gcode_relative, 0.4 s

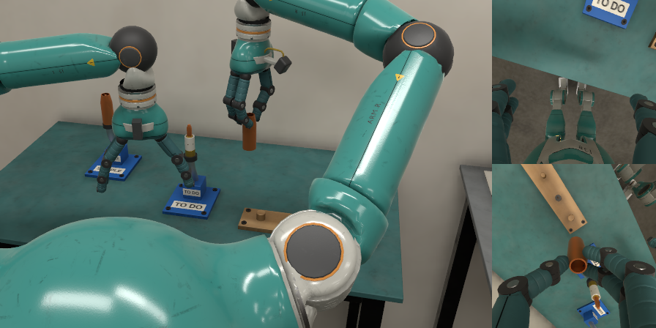R 505 -183 1070, -1 1 -100, -70 71 1, 13, tips 0 -13 145, 12 18 146, -12 16 146. L 409 5 993, 0 0 -100, 0 -100 0, 126, tips 0 75 145, 12 -74 147, -12 -74 147. Base. Camera -417 -122 1502, 86 -5 -50, -5 -100 1

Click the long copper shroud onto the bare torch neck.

T1 G91 G1 X40.2 Y74.4 Z27.8 A0.0 B0.0 C0.0 S0.0
